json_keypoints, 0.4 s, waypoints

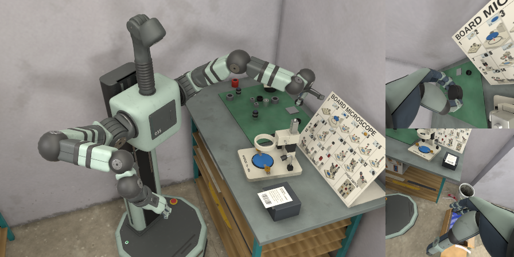R 379 -306 253, -48 5 -88, 71 60 -36, 81, tips 13 -10 103, 18 89 104, 3 90 105, -11 90 102. L 475 471 285, -19 -7 -98, 23 -97 2, 27, tips 12 -19 104, 20 -59 105, 6 -59 105, -8 -37 47. Base. Camera 1007 -756 1209, -53 56 -64, 75 67 -4
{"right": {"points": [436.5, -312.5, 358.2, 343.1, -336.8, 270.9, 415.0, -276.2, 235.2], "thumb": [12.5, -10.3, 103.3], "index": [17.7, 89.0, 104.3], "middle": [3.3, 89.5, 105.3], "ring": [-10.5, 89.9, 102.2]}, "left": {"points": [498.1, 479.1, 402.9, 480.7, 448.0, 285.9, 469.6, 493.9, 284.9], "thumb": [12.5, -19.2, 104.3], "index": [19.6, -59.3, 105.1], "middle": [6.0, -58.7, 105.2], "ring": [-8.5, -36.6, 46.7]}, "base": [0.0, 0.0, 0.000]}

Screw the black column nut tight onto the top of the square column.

{"right": {"points": [436.1, -313.2, 358.5, 342.7, -337.4, 271.1, 414.6, -276.8, 235.4], "thumb": [12.5, -10.2, 103.3], "index": [17.8, 89.0, 104.3], "ring": [-10.6, 89.9, 102.2]}, "left": {"points": [520.6, 415.3, 395.9, 505.6, 388.7, 278.8, 494.3, 418.8, 277.8], "thumb": [14.7, -40.2, 98.2], "index": [18.9, -49.0, 102.8], "middle": [5.1, -48.2, 101.4], "ring": [-8.4, -36.2, 46.7]}, "base": [-0.2, 0.1, 0.000]}
